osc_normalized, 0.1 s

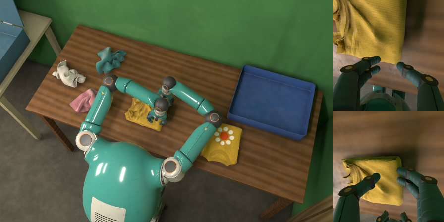R 511 -28 85, 1 19 -98, -3 -98 -19, 34, tips 0 -26 145, 12 25 147, -12 25 147. L 378 -35 83, 0 19 -98, 0 -98 -19, 34, tips 0 26 145, 12 -25 147, -12 -25 147. Base. Camera -336 -416 1775, 42 18 -89, 34 -94 -3

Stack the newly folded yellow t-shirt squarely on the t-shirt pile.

[-0.001, -0.040, -0.054, 0.000, 0.000, 0.000, 0.46, 0.000, 0.000, 0.000, 0.000, 0.000, 0.000, 0.000, 0.000, 0.000, -0.005, -0.036, -0.054, 0.004, 0.004, 0.000, 0.46, 0.000, 0.000, 0.000, 0.000, 0.000, 0.000, 0.000, 0.000, 0.000, 0.000, 0.000, 0.000]
